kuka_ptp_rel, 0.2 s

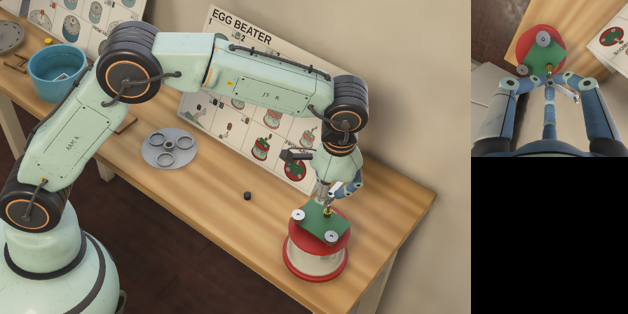R joints 55 25 77 10 72 -65, 329 -436 198, 4 1 -100, 99 13 4, 13, tips 0 -14 144, 13 8 144, -12 7 144. Torso joints 249. Base. Camera -356 -758 1170, 50 41 -76, 63 -78 0

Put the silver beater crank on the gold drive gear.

PTP_REL {A1 0.24, A2 0.54, A3 1.42, A4 1.16, A5 -1.77, A6 -0.46}
GRIP(0.4)
